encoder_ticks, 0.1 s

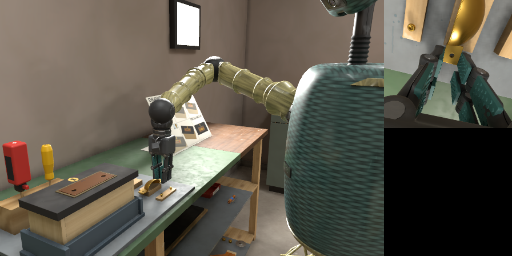R joints 116 54 61 129 96 75 6, 571 -204 846, 1 0 -100, 89 -45 1, 21. Torso joints 524. Base. Camera 449 764 1257, 2 -97 -24, -100 -2 1
3365,2667,2740,3513,3144,2900,2120,21,524,0,0,2048

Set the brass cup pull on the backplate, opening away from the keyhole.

3368,2668,2741,3513,3148,2902,2119,10,524,0,0,2048
